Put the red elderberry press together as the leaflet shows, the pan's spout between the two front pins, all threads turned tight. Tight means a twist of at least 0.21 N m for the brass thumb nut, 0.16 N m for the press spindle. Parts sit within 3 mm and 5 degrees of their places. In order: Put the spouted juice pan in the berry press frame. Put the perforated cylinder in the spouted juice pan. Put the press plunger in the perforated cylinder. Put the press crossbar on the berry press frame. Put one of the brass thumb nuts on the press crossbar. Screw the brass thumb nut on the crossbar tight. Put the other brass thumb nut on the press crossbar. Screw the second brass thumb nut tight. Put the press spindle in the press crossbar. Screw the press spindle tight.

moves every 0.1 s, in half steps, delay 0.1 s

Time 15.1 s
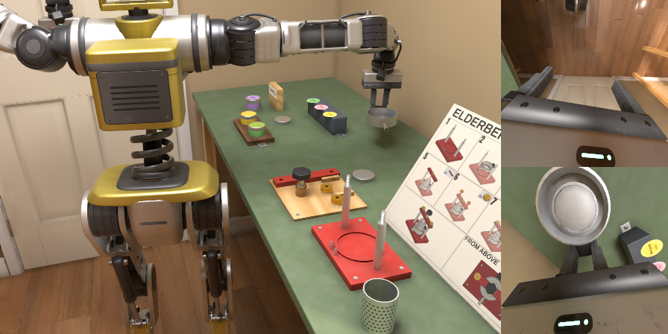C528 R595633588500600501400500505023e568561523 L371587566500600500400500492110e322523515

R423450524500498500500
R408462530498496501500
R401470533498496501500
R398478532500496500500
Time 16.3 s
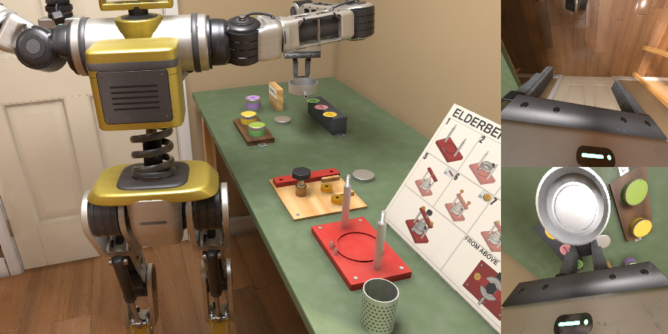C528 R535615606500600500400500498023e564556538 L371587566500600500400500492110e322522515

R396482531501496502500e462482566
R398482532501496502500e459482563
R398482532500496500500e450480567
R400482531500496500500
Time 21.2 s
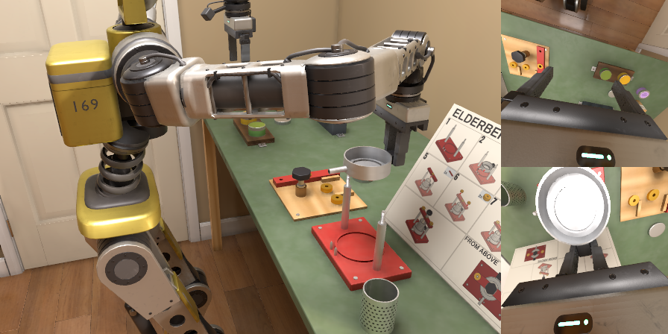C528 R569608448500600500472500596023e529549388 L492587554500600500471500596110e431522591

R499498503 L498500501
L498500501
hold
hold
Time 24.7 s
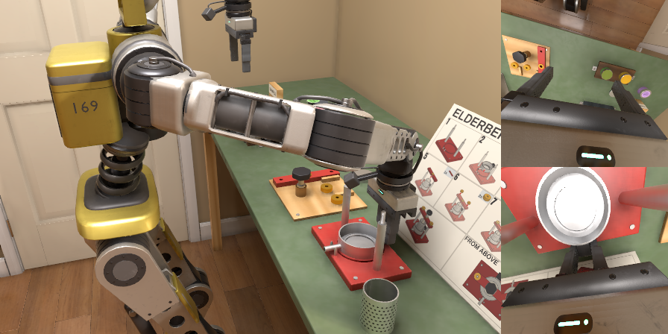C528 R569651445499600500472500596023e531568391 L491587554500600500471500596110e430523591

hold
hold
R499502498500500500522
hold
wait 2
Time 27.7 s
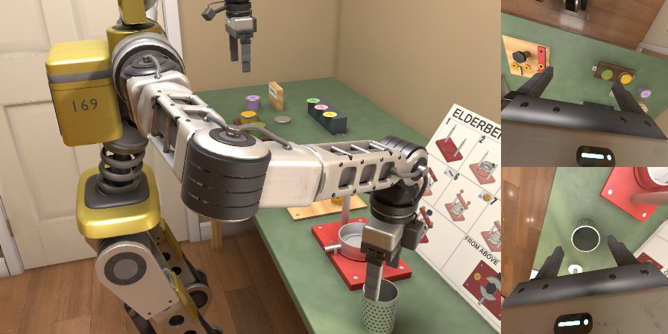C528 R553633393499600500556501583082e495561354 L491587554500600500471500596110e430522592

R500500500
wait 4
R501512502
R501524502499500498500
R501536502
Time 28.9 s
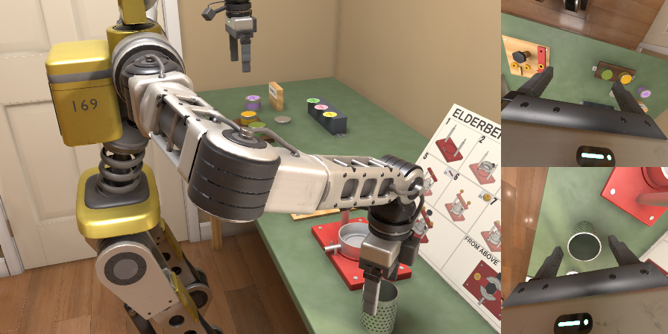C528 R553642393500600500556500583085e497562355 L491587554500600500471500596110e430522592

hold
R500502500
R500502500499500498467
hold
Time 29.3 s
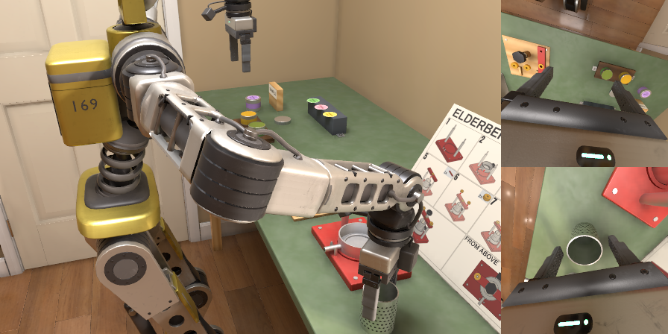C528 R553644393500600500556500583085e498562355 L491587554500600500471500596110e430522592

hold
hold
hold
R500498500500500500494
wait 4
R501476502500502500500
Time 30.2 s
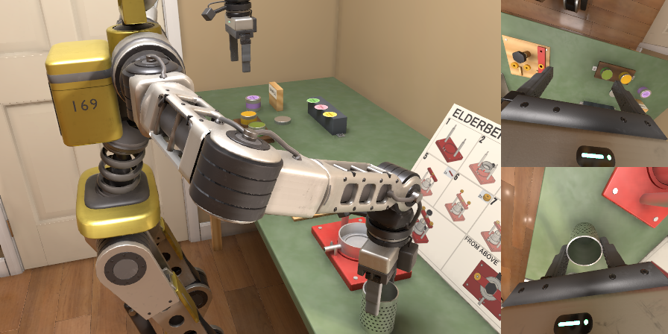C528 R553644393501600500556500583057e497562355 L491587554500600500471500596110e430522592

R500450504
R500426511500502500500
R501414519501504502500
R502410532501506502500
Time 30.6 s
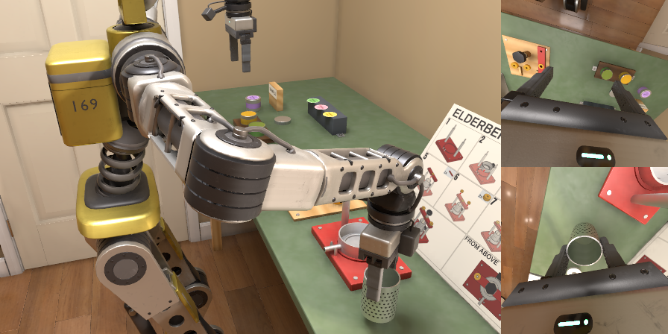C528 R553632395501600500557499582057e495561354 L491587554500600500471500596110e430522592

R503410542500506500500e516480508 Le498500501
R503414553500504500500
R503416559500506500500
R503424564500506500500
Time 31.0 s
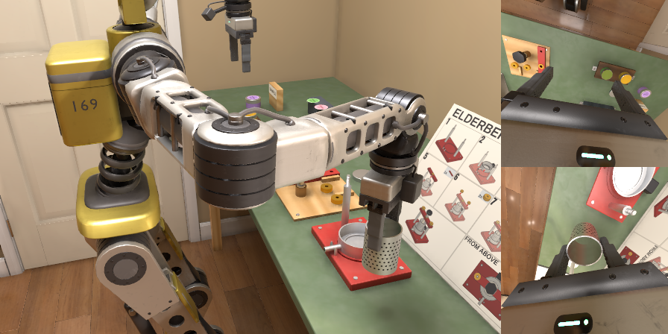C528 R553615403501600500560499580057e498557356 L491587554500600500471500596110e430522592

R503426568500506500500
R503434575500506500500
R505444580500506500500
R504466583500504500500e551468548
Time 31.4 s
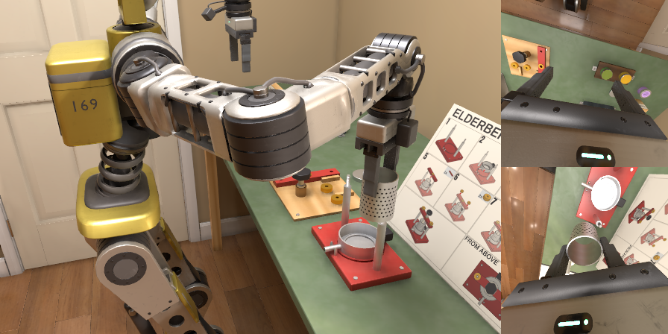C528 R554600417501600500564500577057e508552362 L491587554500600500471500596110e430522592

R504490581500504500500e546474548
R503526570500506500500e539490542
R504556557501506502500e532504534
R504580540502506499500
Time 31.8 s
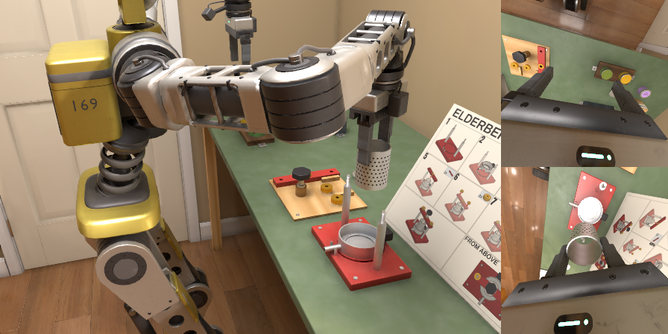C528 R555597434500600499567500574057e518547372 L491587554500600500471500596110e430522592

R503590527502506499500
R501596517502506499500
R499592509500504500500
R500576504
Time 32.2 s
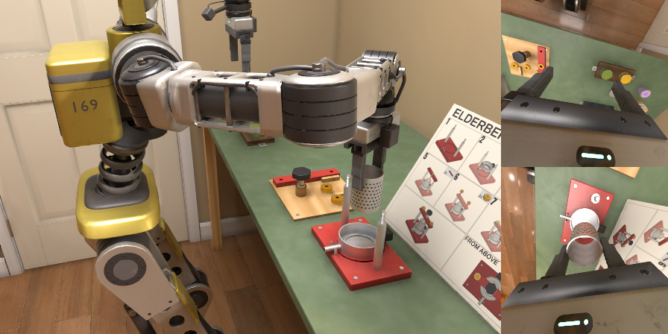C528 R555616441500600500570500571057e522552377 L491587554500600500471500596110e430522592

R500554500500502500500
R500530500
R500512500
R500504500
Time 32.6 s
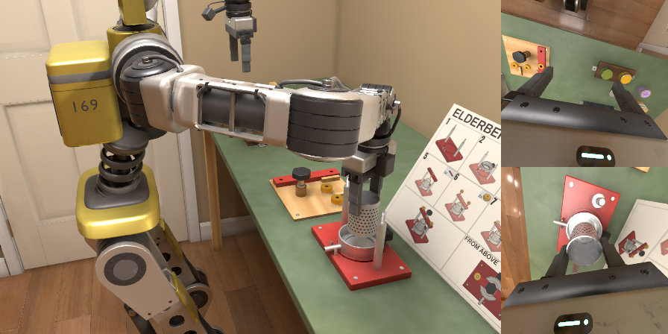C528 R555629441500600500571500570057e524557378 L491587554500600500471500596110e430522592

hold
R500500500
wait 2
R500504500
R498510501
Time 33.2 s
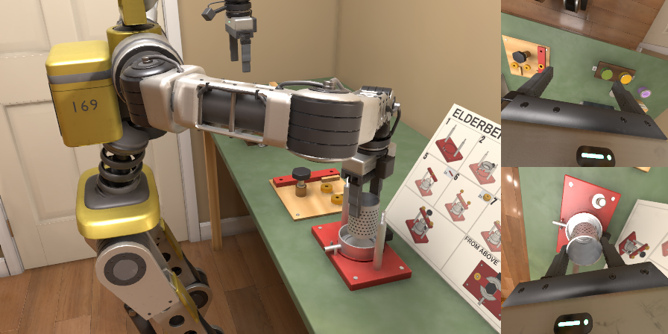C528 R555629441500600500571500570057e524558378 L491587554500600500471500596110e430522592

R498518501499500498500
R498522501e504502505
R498524501e504502505 Le500498500
R499524498
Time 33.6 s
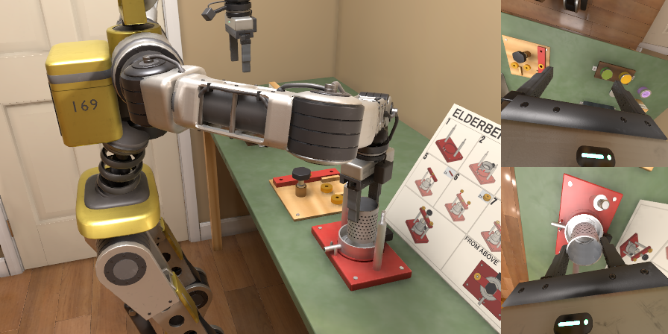C528 R555633441501600500571500570057e525558379 L491586554500600500471500596110e430522592

R500520500
R500514500
R500512500
R500508500
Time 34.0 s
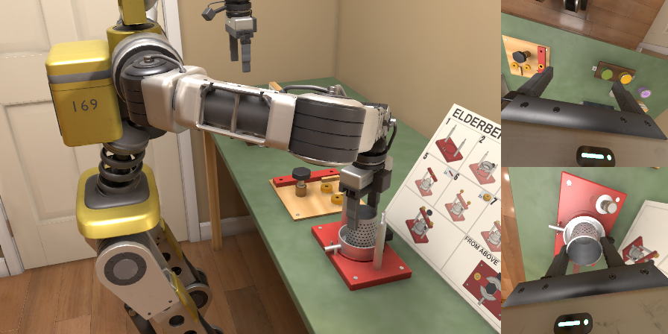C528 R555637441501600500571500570057e525560380 L491587554500600500471500596110e430522592

R500504500
hold
hold
R500502500500500500517
hold
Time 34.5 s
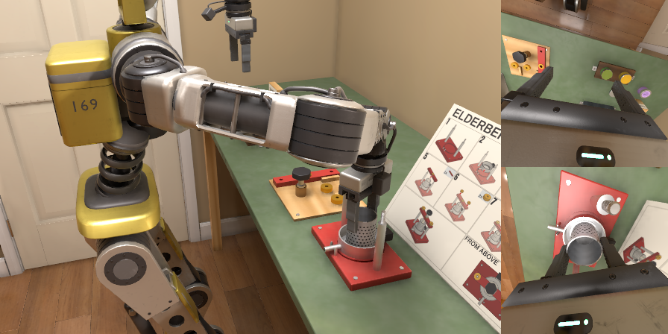C528 R555638441501600500571500570057e525560380 L491587554500600500471500596110e430522592

hold
hold
R500486500
R499460498
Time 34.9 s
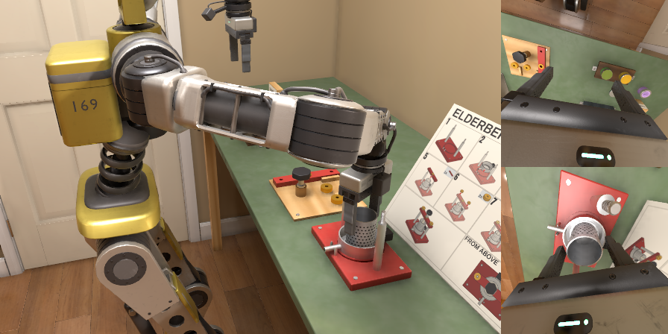C528 R555639441501600500571500570074e525560380 L491587554500600500471500596110e430522592

R502436490500498500500
R503422477500496500497
R506422458500492500500
R512432436500490500500e463478459
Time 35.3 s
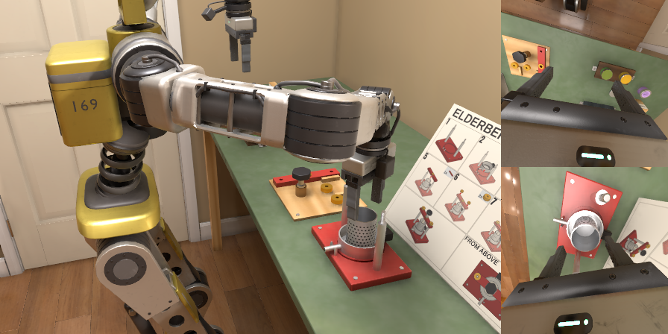C528 R555627439501600500570499571071e522557376 L491587554500600500471500596110e430522592

R515450418501490502495e457488455
R519468405501490502500e452498453
R521484396498490501497e451506456
R521492394498488501500e453510461
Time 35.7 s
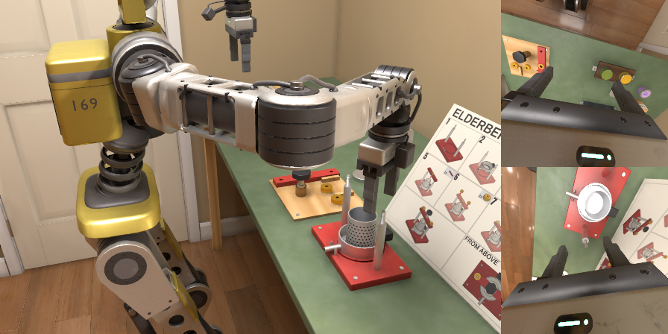C528 R558615423501600501565499576066e513554366 L491587554500600500471500596110e430522592

R521500394500488500497e456510467
R522506393500490500500
R522510391498490501497
R522512391497488499500
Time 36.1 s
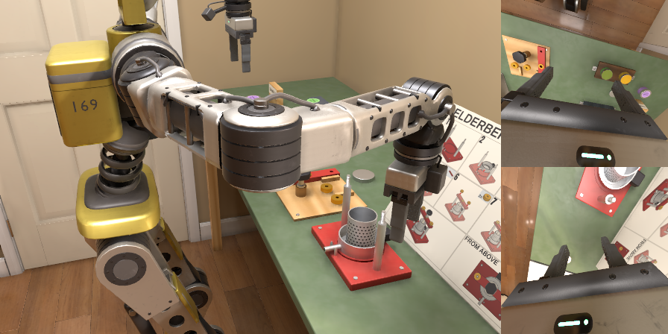C528 R563615400500600501558499581060e504556359 L491587554500600500471500596110e430522592

R521516394499488498497
R521520396500488500500
R521528400500488500497
R518536408498490501500
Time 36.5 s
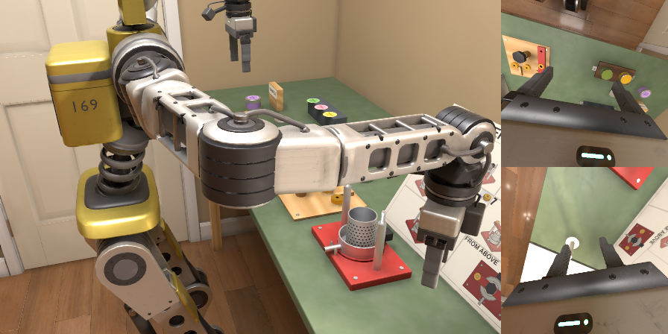C528 R568619374500600501550499586051e499559356 L491587554500600500471500596110e430522591

R513540423497492499500
R511538443499492498500
R508528466500494500500
R505516485
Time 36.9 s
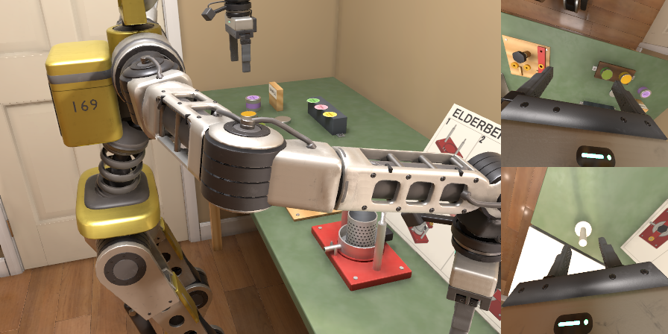C528 R571626360500600500546499589051e500560356 L491587554500600500471500596110e430522591

hold
R500502500
hold
hold
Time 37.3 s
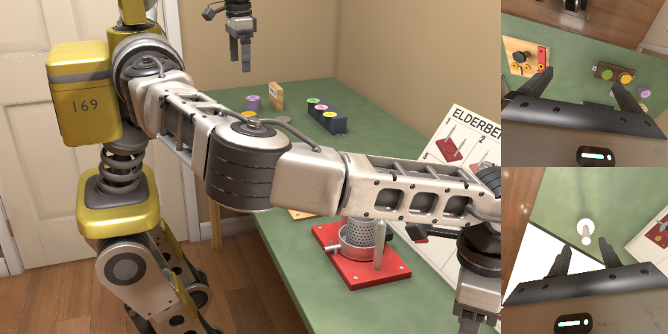C528 R572628358500600500544500590051e501560357 L491587554500600500471500596110e430522592

R501510502
R503520503
R503528503
R503530503
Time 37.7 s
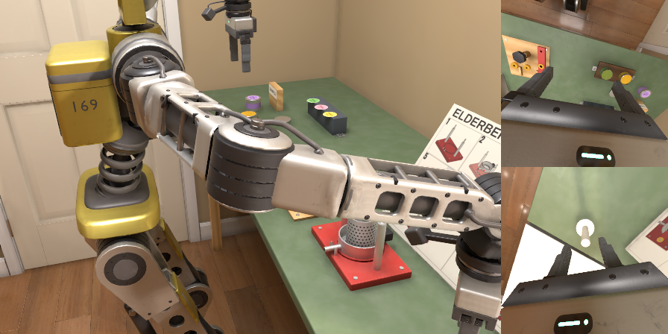C528 R572631359500600500545500590051e501561357 L491587554500600500471500596110e430522591

R501528502e507498501
R500522500
R500512500
hold
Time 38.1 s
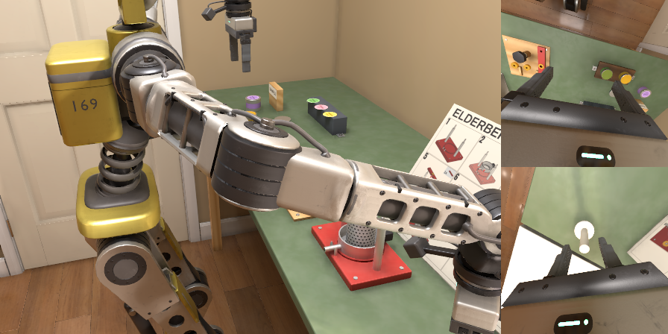C528 R572637359500600500545500590051e503561358 L491587554500600500471500596110e430522591

hold
R500500500499500498460
R500500500499500498460
R500500500500500500460
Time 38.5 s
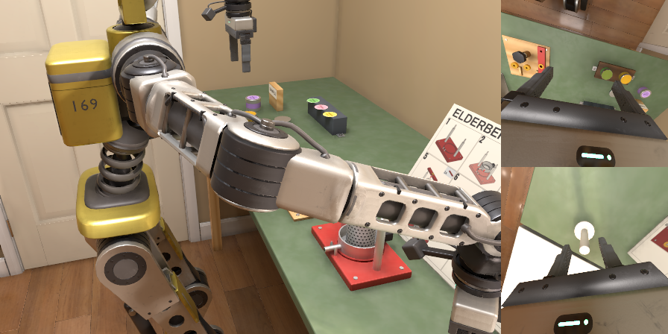C528 R572637359501600500544500590037e503561358 L491587554500600500471500596110e430522592

R500500500500500500478
hold
hold
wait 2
R499478507
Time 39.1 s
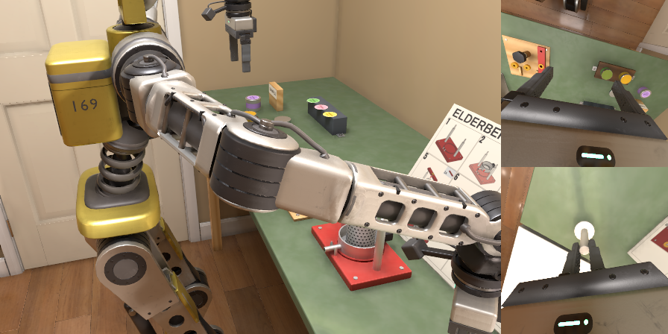C528 R572637359501600500544500590017e503561358 L491587554500600500471500596110e430522592

R497456519
R494438537
R489432552
R486432569
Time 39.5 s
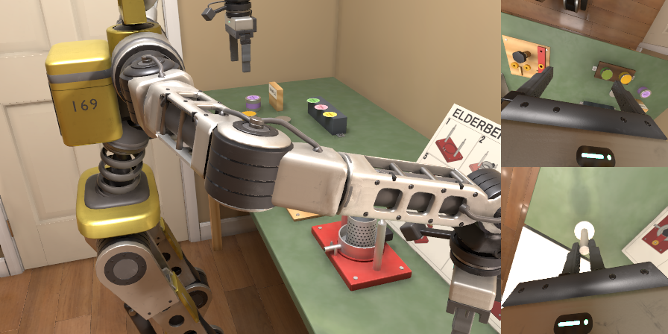C528 R571629363501600500544500590017e500560357 L491587554500600500471500596110e430522592

R482436581501498502500
R482440586
R483444588
R483444588
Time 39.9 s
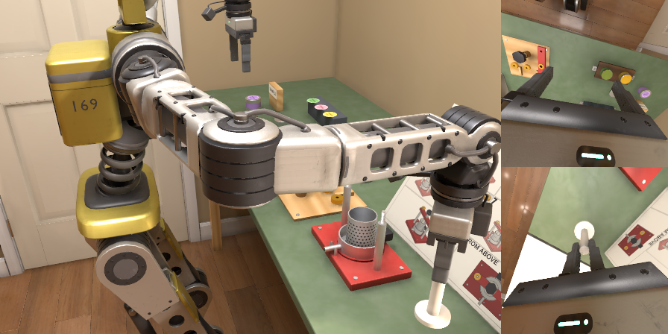C528 R568615379501600500544500590017e499558356 L491587554500600500471500596110e430522592

R481444590500498500500e519478514
R481446590
R481448590
R480454593
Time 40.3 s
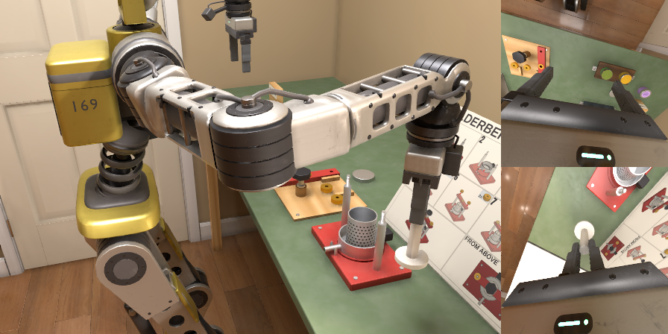C528 R564603398501600499543500590017e503554359 L491587554500600500471500596110e430522592

R481458595
R480466597
R480476597
R481498595500498500500e539478542
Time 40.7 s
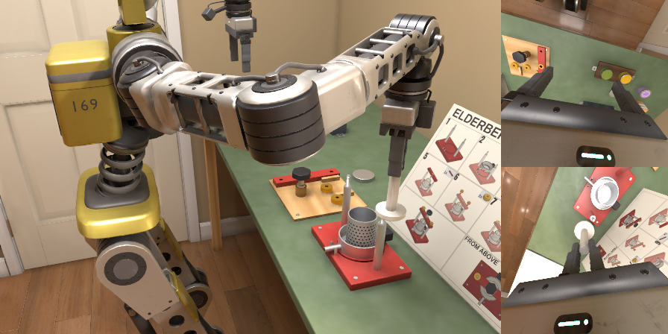C528 R559594418501600499543500590017e511549365 L491587554500600500471500596110e430522591

R483522588e537484541
R486546569e533500536
R489564552e523510525
R493566531
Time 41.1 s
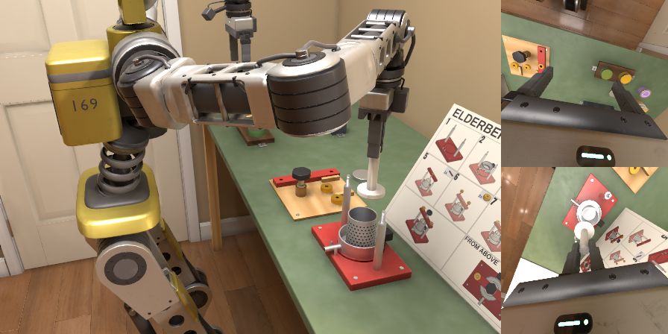C528 R555598437501600499542501591017e519547374 L491587554500600500471500596110e430522592

R498552516
R499532507
R499514503
R500504500
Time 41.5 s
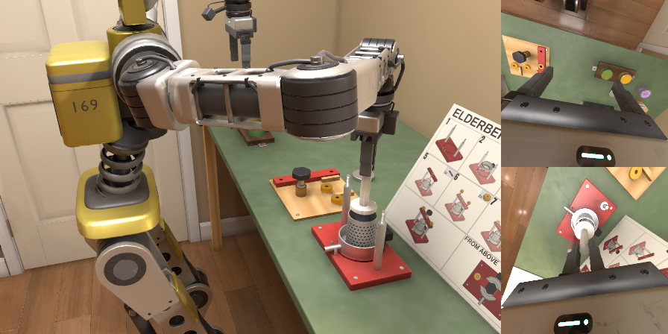C528 R555609441501600499542500591017e522550377 L491587554500600500471500596110e430522591

hold
hold
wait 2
R500502500
R500506500502500499500
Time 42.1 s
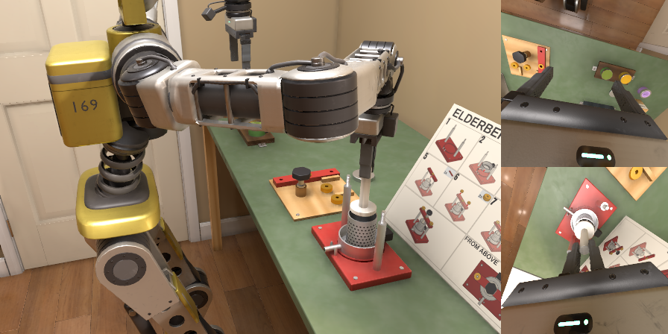C528 R555610441501600499542500591017e522550377 L491587554500600500471500596110e430522591

R500510500
R500512500
R500510500
R500510500
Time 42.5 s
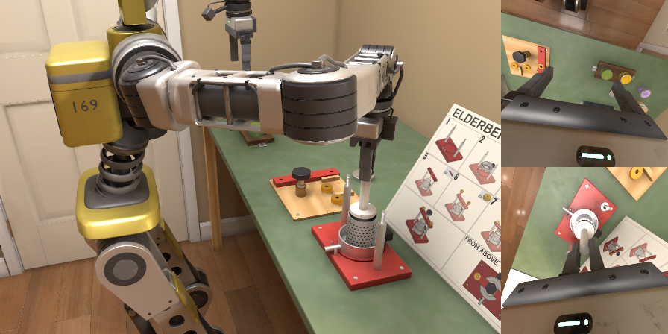C528 R555612441501600500542499591017e522551377 L491587554500600500471500596110e430522591

R500510500
R500510500
R500508500
hold
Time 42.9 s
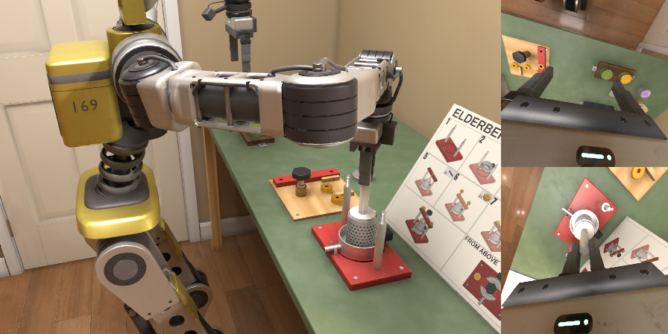C528 R555614441501600500542499591017e522552377 L491587554500600500471500596110e430522591

hold
hold
R500512500
R500526500
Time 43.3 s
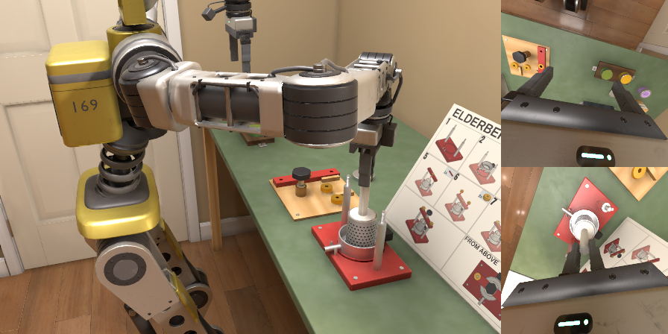C528 R555615441501600500542499591017e522552377 L491587554500600500471500596110e430522591

R500540500
R500544500
R500546500
R500544500
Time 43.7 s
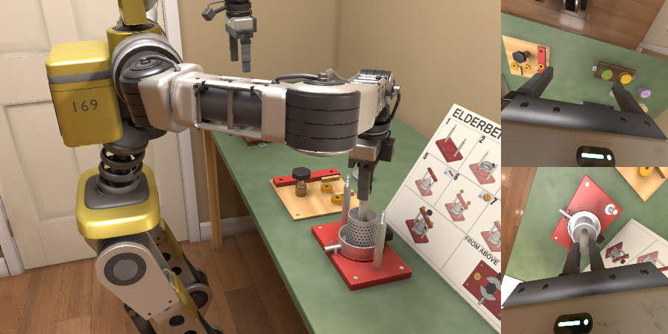C528 R555623441501600500542500591017e523555377 L491587554500600500471500596110e430522591

R500538500
R500530500
R500518500
R500510500
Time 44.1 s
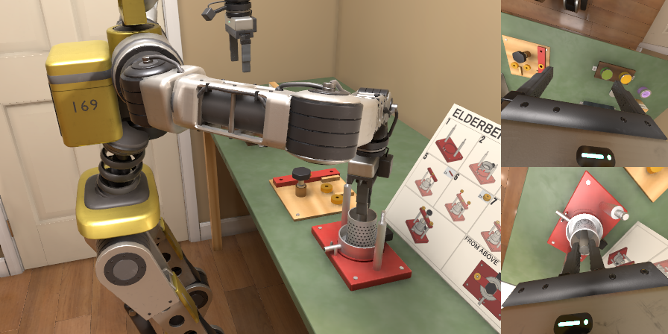C528 R555631441501600500542500591017e524558378 L491587554500600500471500596110e430522591

hold
R500502500
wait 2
R500502500500500500523
hold
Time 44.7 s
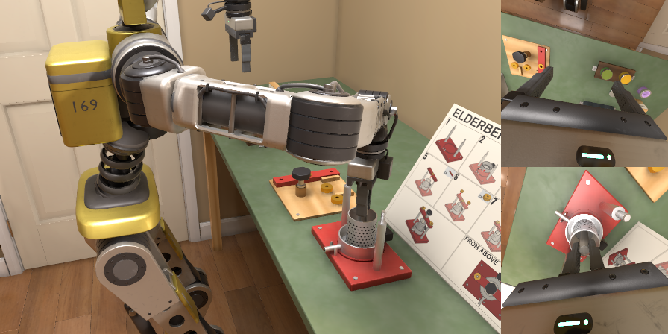C528 R555631441501600500542500591017e524558378 L491587554500600500471500596110e430522591

hold
hold
R500486500500498500500e501490502
R501464502500496500500e497478497
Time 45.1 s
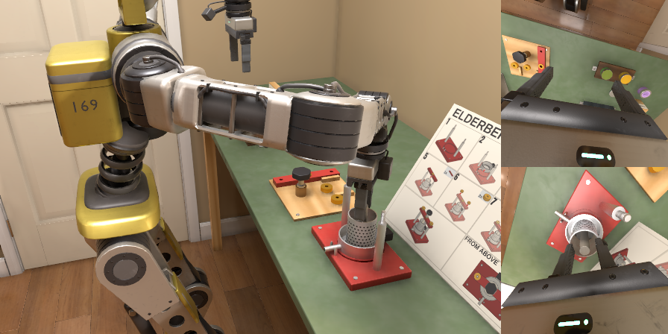C528 R555632441501600500542500591040e524559378 L491587554500600500471500596110e430522591

R499438507500494500500
R494422518501490502500
R491416536501486502503
R486428554500482500500
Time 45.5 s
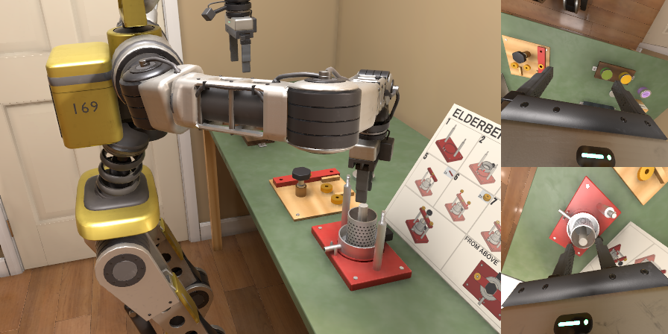C528 R554618444501600501537499593040e524552380 L491587554500600500471500596110e430523591

R483446572500480500503
R478466587500480500500
R476486597500480500500e536484576
R473502600503480501500e533488584
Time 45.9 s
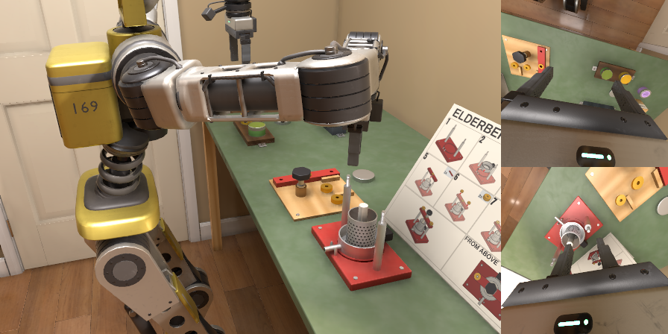C528 R550608458501600501525499597044e529549389 L491587554500600500471500596110e430523591

R473516602503480501500e529498585
R475524600502480499500e525508589
R475528600502480499503e519512592
R476534597502480499500e513518594
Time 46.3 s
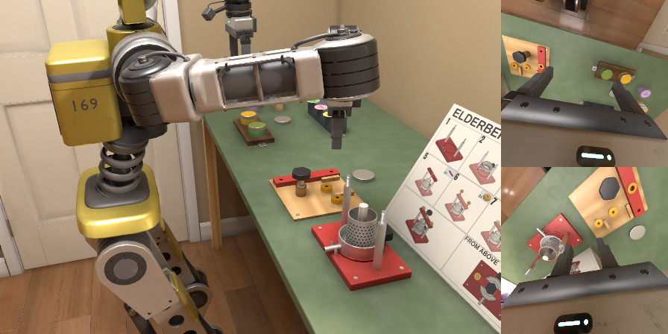C528 R545610479500600501510499600044e535548407 L491587554500600500471500596110e430522592

R477542594500480500500e507522590
R477548590502480499500e502528588
R478558583503480501503e497538581
R482568575503480501500e492540575
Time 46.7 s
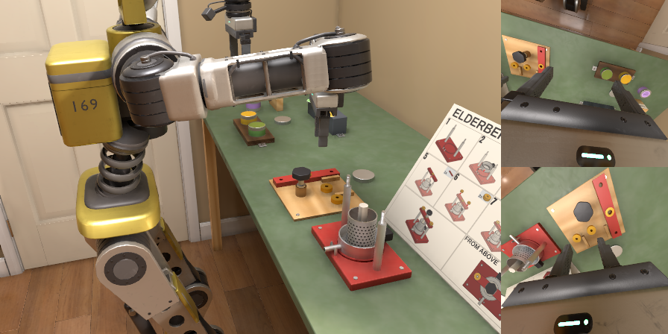C528 R539619499500600501495499600047e537552427 L491587554500600500471500596110e430522591

R483576563502480499500
R487582551502480499500
R491578536502484499500
R496564521502486499500
